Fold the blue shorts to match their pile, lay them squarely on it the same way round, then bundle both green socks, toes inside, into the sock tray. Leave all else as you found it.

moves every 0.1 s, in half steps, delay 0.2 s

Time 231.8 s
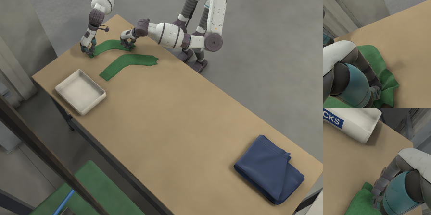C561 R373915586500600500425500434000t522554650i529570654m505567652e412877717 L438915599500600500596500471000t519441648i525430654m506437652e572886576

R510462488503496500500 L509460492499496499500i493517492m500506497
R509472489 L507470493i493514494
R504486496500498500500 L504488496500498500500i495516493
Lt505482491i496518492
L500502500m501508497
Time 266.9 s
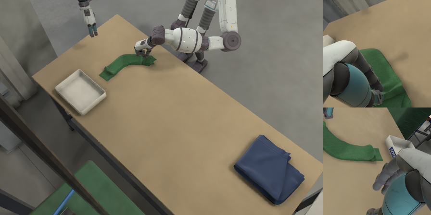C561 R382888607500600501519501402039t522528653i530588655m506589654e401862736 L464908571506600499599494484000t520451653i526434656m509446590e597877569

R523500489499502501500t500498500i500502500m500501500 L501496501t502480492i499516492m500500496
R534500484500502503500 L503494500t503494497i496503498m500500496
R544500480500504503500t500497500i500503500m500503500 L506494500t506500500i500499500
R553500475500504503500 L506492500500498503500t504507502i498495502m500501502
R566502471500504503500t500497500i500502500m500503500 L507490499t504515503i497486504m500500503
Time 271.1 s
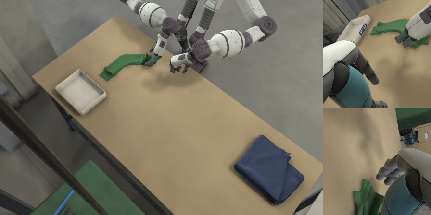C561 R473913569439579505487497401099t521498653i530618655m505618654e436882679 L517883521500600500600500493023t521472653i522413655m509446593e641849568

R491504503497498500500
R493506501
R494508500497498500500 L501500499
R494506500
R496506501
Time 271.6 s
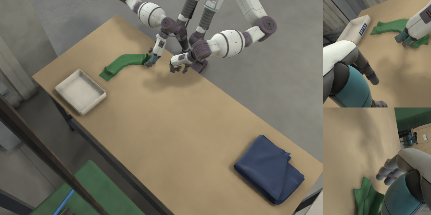C561 R472914569438579504488495401099t521498653i530618655m505618654e434882681 L517883521500600500600500493023t521472653i522413655m509446593e641849568

R497508500
R497510500
R499510501
R499508501
R500508500
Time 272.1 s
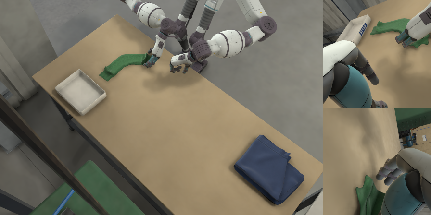C561 R471916569438579503489494401099t521498653i530618655m505618654e434883682 L518883521500600500600500493023t521472653i522413655m509446593e641849568

hold
R500500500
Rt502500500
Rt502500500
hold
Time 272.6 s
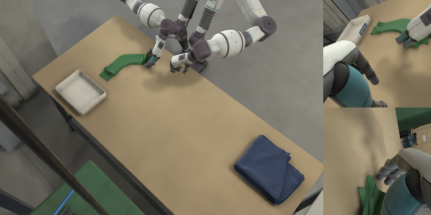C561 R471917569438579503489495401099t520498653i530618655m505618654e434883682 L518883521500600500600500493023t521472653i522413655m509446593e641849568

hold
Rt502500501
hold
R500502500
Rt502500500
hold
R500504500t502498500m500499500
Rt501502500i500498500m500498500
Rt501501500i500499500m500499500
R499502501t501507501i500496501m500498500
Rt502513501i500492501m500496500
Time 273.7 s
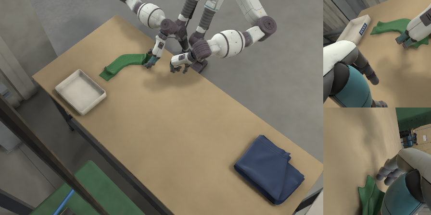C561 R471917569438579503489495401099t520498653i530617655m505617654e434883682 L518883521500600500600500493023t521472653i522413655m509446593e641849568

R499504501t502515501i500491501m500495500
Ri500492500m500496500
Rt502509500i500493500m500495500
R499504499t502508500i500493500m500495500
Rt502508500i501493500m500494500
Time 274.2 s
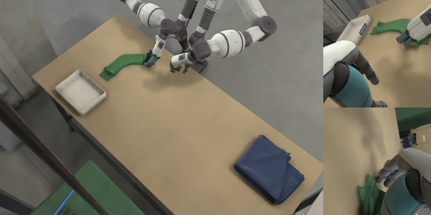C561 R471917569438579503489494401080t519510654i529609655m505611654e434883682 L518883521500600500600500493023t521472653i522413655m509446593e641849568

Rt502507499i501493499m500494499
Ri501493499m500495500
R499504501500500500500m500495500
Rt501500500m500498500
Rt501495500i500501500m500501500
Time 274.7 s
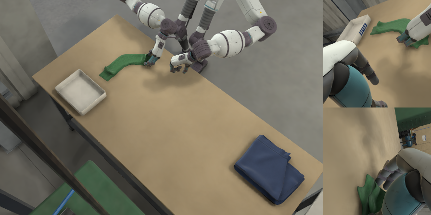C561 R470917569438579502489494401063t520519653i529602655m506603654e434883682 L518883521500600500600500493023t521472653i522413655m509446593e641849568

Rt501492500i500504500m500504500
Rt501491500i500505500
Rt501493500i501505500
Rt502494500
R500504500
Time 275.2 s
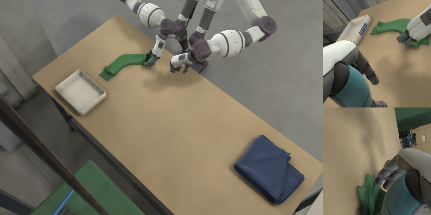C561 R470917569438578502489494401071t520513653i529604654m506604654e434883682 L518883521500600500600500493023t521472653i522413655m509446593e641849568

Rt502501500i501499500m500499500
Rt502503500i500498500
Rt502509500i500494500m500498500
Rt502514500i500491500m500496500
Rt502516499i500490500m500495500
Rt502514499i500490500m500494500
Rt501510499i501491500m500494500
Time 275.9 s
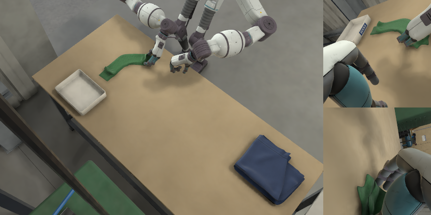C561 R471917569438578502489494401061t520519653i529600654m506602654e434883682 L518883521500600500600500493023t521472653i522413655m509446593e641849568

Rt501505500m500494500
Rt500501500i501494500m500495500
R500504503
Rt500499500m500498500
Rt500498501i501497500
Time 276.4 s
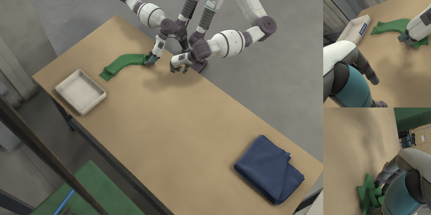C561 R471917569438578502489493401042t522530652i529592655m506593654e434883682 L518883521500600500600500493023t521472653i522413655m509446593e641849568

Rt499497501i501499500
hold
Rt500504499i500495499m500499500
Rt501510499i500492499m500497500
Rt501512498i500491499m500496500
Rt501511498i501492499m500496499
Rt500508498i501492499m500495499
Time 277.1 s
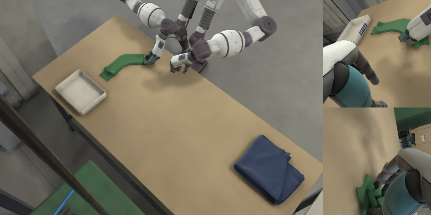C561 R471917569438578502489493401038t522531652i529589654m506591654e434884682 L518883521500600500600500493023t521472653i522413655m509446593e641849568

Rt500506499i501493499
Ri500494499m500496500
Rt500503500i500495499m500497500
Rt500504499i500495499m500497500
Ri500495499m500497500
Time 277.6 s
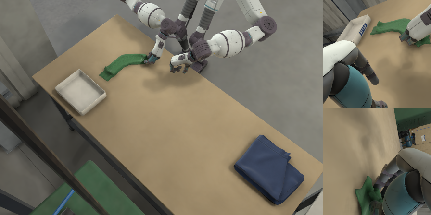C561 R471916569438578502489493401017t522544650i529580653m506584653e434884682 L518883521500600500600500493023t521472653i522413655m509446593e641849568

Rt500503500i500495500m500497500
Rt500503500
Ri501496500m500498500
Rt500504499i501495499m500497500
Rt500504499i501494498
R499504501t500504499m500497499
hold
Rt500504499i500495499m500498500
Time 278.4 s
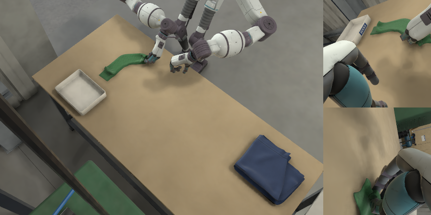C561 R471916569438578502489493401007t522549650i530575653m506578653e434883682 L518883521500600500600500493023t521472653i522413655m509446593e641849568

hold
hold
Rt500505499i500494499m500498500
hold
hold
R499506501t500506498i500493498m500498499
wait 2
R497498500500500497500
R494496500502500493500
R492490500502500487500
R489482500502502484500t500502500i500496499m500500501
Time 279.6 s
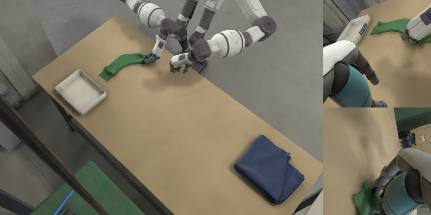C561 R471916569439579502489493401004t522549651i530573654m506574653e434883683 L518883521500600500600500493023t521472653i522413655m509446593e641849568

R487476498501502480500t500499501i500498500m500501501
R484474498499502476500
R482476498498502474500t500501500m500499500
R480478499498502474500
R480480499498500474500i500497499
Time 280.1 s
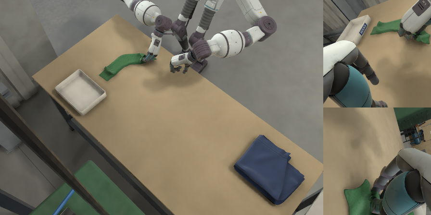C561 R468912569451587503487496401006t522547652i530573654m506575654e432883685 L518883521500600500600500493023t521472653i522413655m509446593e641849568

R479480498498500474500t500502499e482494519
R479482498498500474500
R477484499498502474500
R480486499498502474500
R477488499498500474500
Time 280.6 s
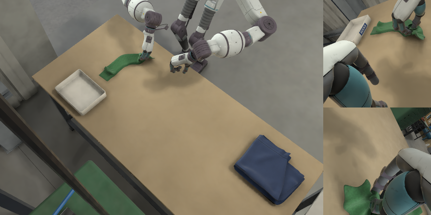C561 R464907568472596502485498401005t522547652i530572654m506574654e428883691 L518883521500600500600500493023t521472653i522413655m509446593e641849568

R479490501498500474500
R479490501498500474500t500503500m500499500
R480488499498500474500
R477490499495500474500
R479492501495500474500
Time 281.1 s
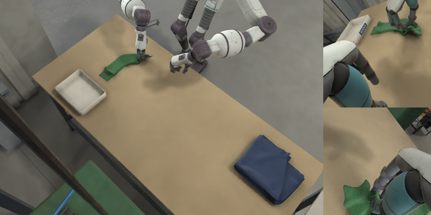C561 R460904568494600500485500401005t522547652i530572654m506574654e426884696 L518883521500600500600500493023t521472653i522413655m509446593e641849568

R479494504498500474500t500503499i500496499
R482494501498500477500
R484496501499500482500
R489498500498502486500
R492498500499502490500
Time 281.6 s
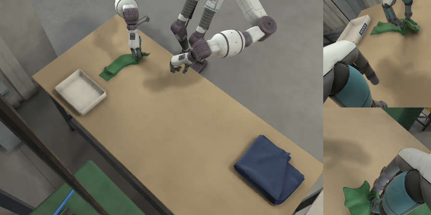C561 R455902569516599498485500401005t522548652i530572654m506573654e425885701 L518883521500600500600500493023t521472653i522413655m509446593e641849568

R496500501
R499498501499500499500
hold
hold
hold
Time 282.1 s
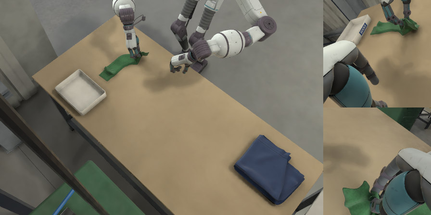C561 R454901569524597497484500401005t522548652i530572654m506573654e425886703 L518883521500600500600500493023t521472653i522413655m509446593e641849568

Rt500504499m500499500
R497502500500500497500t500505499i499496499
R494502500499500493500
R490502501499500490500i499495499m500499500
R486502502498500486500t500505498m500498499
R484504501498500486500i500494498
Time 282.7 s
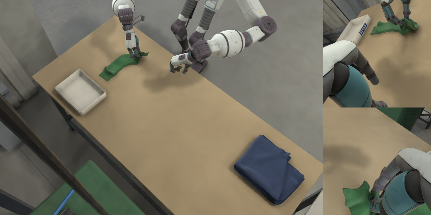C561 R453901569527596496484500401004t522548652i530572654m506573654e425886703 L518883521500600500600500493023t521472653i522413655m509446593e641849568

R484506501498500486500t500506498
R487506501498498486500
R486506502498500486500
R489508502498500486500
R489506502498500486500
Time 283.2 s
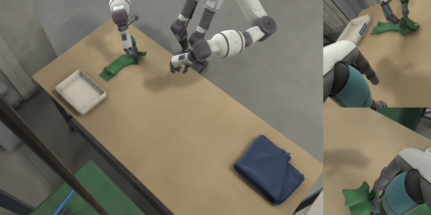C561 R450902569539592494485500401003t522548652i530572654m506572653e425888706 L518883521500600500600500493023t521472653i522413655m509446593e641849568

R486506502498500486500
R486508502496500487500
R487508501498500489500
R487508501499500487500
R489508502499500487500
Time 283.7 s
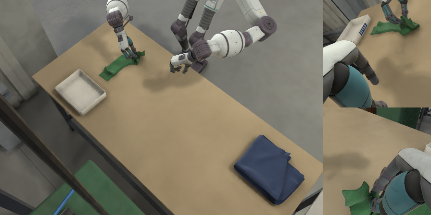C561 R448904569549587492485500401003t522548652i530572654m506572653e426890709 L518883521500600500600500493023t521472653i522413655m509446593e641849568

R489510502498500489500e500502508
R489508502498500489500
R489508502498500489500
R489510502499500490500
R490512501499500490500
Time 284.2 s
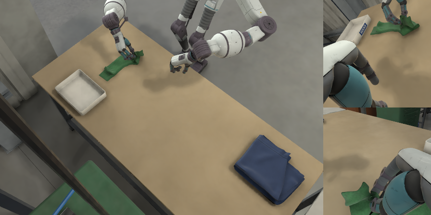C561 R445905570558581491485500401003t522548652i530572654m506572653e427891710 L518883521500600500600500493023t521472653i522413655m509446593e641849568

R492510500499500490500
R491512503499500490500
R490508501497500491500
R491510503497500491500
R491510503499500493500
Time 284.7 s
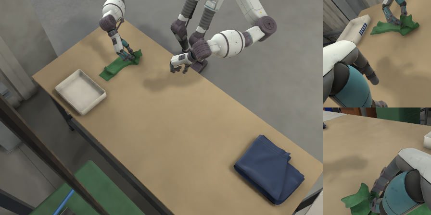C561 R443908570565575490485500401003t522548652i530572654m506572653e428893711 L518883521500600500600500493023t521472653i522413655m509446593e641849568

R493510501500500492500
R492510500500500492500
R493512501497500491500
R493510501499500493500
hold
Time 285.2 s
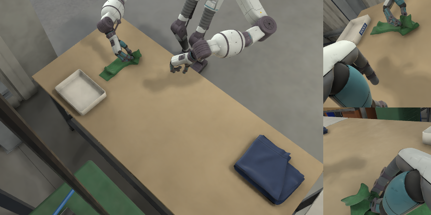C561 R441910571570570490485500401003t522548652i530572654m506572653e429894711 L518883521500600500600500493023t521472653i522413655m509446593e641849568

R497500500
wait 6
Rt500502499i500497499m500501500
Rt500496501i500501500m500503501
Rt499492501i500504500m500504501
Rt500492501i500504500m500504501
hold
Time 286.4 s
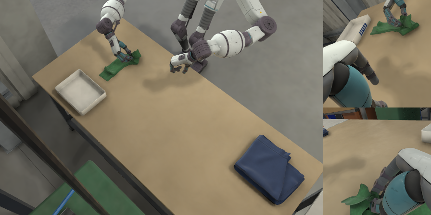C561 R440911571572568489485500401005t522547652i530572654m506573654e430895711 L518883521500600500600500493023t521472653i522413655m509446593e641849568

Rt500498500m500501500
Rt500498500i500503500m500503500
Rt500498500m500502500
hold
Rt500498500m500501500
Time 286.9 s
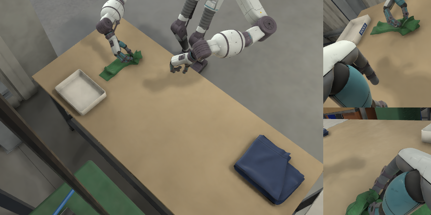C561 R440911571572568489485500401017t521539653i530577654m506577654e430895711 L518883521500600500600500493023t521472653i522413655m509446593e641849568

Rt500497500i500503500m500503500
hold
Ri500502500
Rt500499500i500501500m500501500
R499500501499502499500t500497500i500502500m500503500
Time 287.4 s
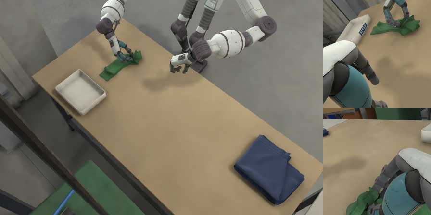C561 R440911571572568489485500401025t521535653i530581654m506581655e430895711 L518883521500600500600500493023t521472653i522413655m509446593e641849568

R496500501t500498500i500501500m500501500
R490498504500500497500t500495500i500504500m500504500
R484494504500500497500t500499500i500502500m500501500
R479490504500500500500t500496500i500504500m500504500
R476486504500498506500t500499500i500501500m500501500
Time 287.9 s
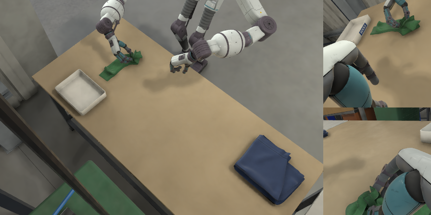C561 R439911571573568489484500401030t521532653i530583654m505583655e430895712 L518883521500600500600500493023t521472653i522413655m509446593e641849568

R474482505500498508500t500496500i500504500m500504500
R476482506501496510500t500499500i500501500m500501500
R479480506501496510500t500496500i500504500m500504500
R480478505502496511500t501499500i500501500m500501500
R484480507502498511500t501495500i500504500m500504500
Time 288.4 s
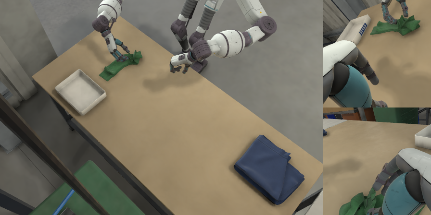C561 R433908572570571490486500401039t521529653i530588654m505588655e427892712 L518883521500600500600500493023t521472653i522413655m509446593e641849568

R487480507501498510500t500498500i500501500m500501500
R489480505501498510500t500495500i500504500m500504500
R489482505501498510500t500499500i500501500m500501500
R489480505501498510500t500496500i500504500m500504500
R490482507501498510500t500499500i500501500m500501500
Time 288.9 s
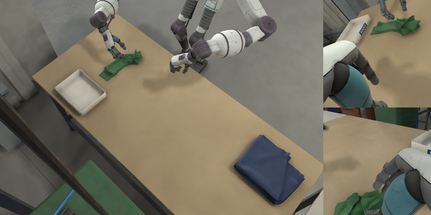C561 R429903574563577492488500401046t521525653i530591654m505591655e423887712 L518883521500600500600500493023t521472653i522413655m509446593e641849568

R491480505501498510500t500496500i500504500m500504500
R491482505502498511500t500499500i500501500m500501500
R493482504502498511500t500496500i500504500m500504500
R493482504501498510500t500499500i500501500m500501500
R493482504501498510500t500496500i500504500m501504500
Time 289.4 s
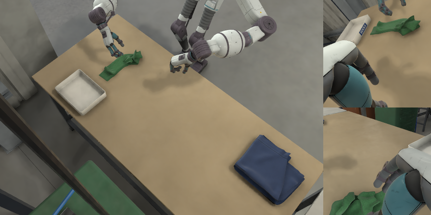C561 R426898575557582494490500401054t521521653i530595655m505595655e419884712 L518883521500600500600500493023t521472653i522413655m509446593e641849568

R493482504500498511500t500493500i500506500m501506500
R496482504500498511500t500490500i500509500m500509500
R498484504501498510500t500491500i500508500m500508500
R499484501503498509500
R500486500501498507500
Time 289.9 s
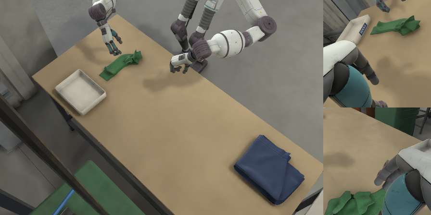C561 R424894577548588495491499400069t521513653i530603655m506603655e417880712 L518883521500600500600500493023t521472653i522413655m509446593e641849568

R500490500500498506500
R500496500m500501500
R500496500500500503500
hold
R500500500
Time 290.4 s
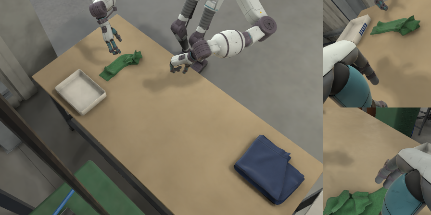C561 R424891577543590497493500400079t521508653i530607655m506608655e415878712 L518883521500600500600500493023t521472653i522413655m509446593e641849568

hold
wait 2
Lt500501500i500497500
Lt500510502i501487502m499499514
Lt500524502i503474502m498488538
Lt501531500i505467499m496453555
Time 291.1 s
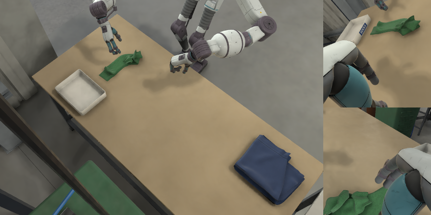C561 R424891577542591497493500400080t521508653i530608655m506608655e415878712 L518883521500600500600500493023t521472653i522412655m509446593e641849568

Lt501531497i507472496m498428544
Lm499438521
Lm501468503
Lm500490499
hold
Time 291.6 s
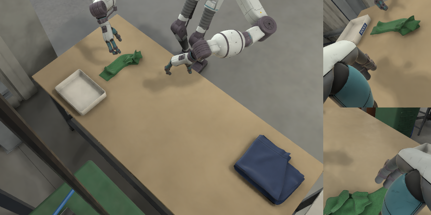C561 R424891577542591497493500400080t521508653i530608655m506608655e415878712 L518883521500600500600500493114t522510653i529372654m505380655e641849568

Lm500498500
L498500504t500498501i500502501m500502500
R499498501 L497502511
R497498503500498503500 L494506522500500503500t500496501i500503501m500504500
R494496505501496504500 L492508532500502503500i500502501m500501500
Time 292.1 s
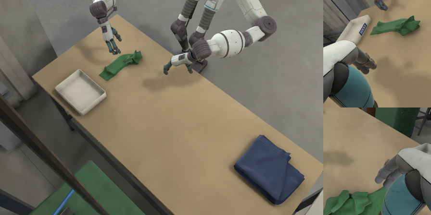C561 R424891577542591497493500400080t521508653i530608655m506608655e415878712 L517883522500600500600500493119t522513652i530372654m506371654e641849568

R494496508501496504500t500501500m500499500 L487510542500502503500t500488503i500508502m500504501
R491496511500496506500 L484512548501502504500t500497500i500502500m500503500
R488496514498494507500t501502500i500499500 L480518557501502504500t500498500i500500499m500505500
R483496516500494508500 L477520563501504504500i500495498m500504500
R480494519500494508500t500502500m500499500 L471522566503504506500t500498499i500499498m500505500
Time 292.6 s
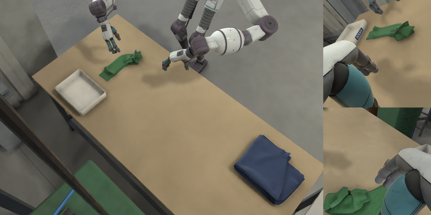C561 R422890579538592498496500400079t521508653i530607655m506608655e414877712 L514886531497600500600503492104t522504654i530382657m506376655e643849569

R480496522500492508500t500501500i500499500 L471524563501502507500i500502498m500505500
R478496523500492508500t500502500 L470526561501502507500t500497500m500505500
R477496525500494508500t500501500i500499500m500499500 L469526557500504506500t500495500i500500499m500505500
R475496526500494508500t500501500i500499500 L466524554501504507500i500502500m500505500
R475496529501492507500i500499500m500498500 L466526551t499496500i500504500m500504500
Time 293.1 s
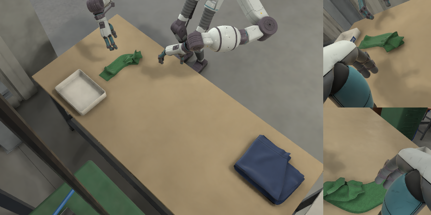C561 R416889584531595500502499400076t521510653i530606655m506607655e411875716 L507892548492600501599508489098t522502653i530384655m506384655e644853572

R472498532501492507500t500501500m500499500 L466528549503502506500t499496500m500505500
R469496532500494508500t500505500i500497500m500498499 L466528546501504507500t500496500i500503500m500504500
R469498532500494508500t500501500i500498500m500498500e485484528 L465528544501504507500t500496500i500503500m500505500
R469498534501492510500t500503500i500498500 L463528543500504506500t500496500i500504500m500504500
R469500534501492510500t499500500m500499500 L463528540500502506500t500496500i500506500m500505500
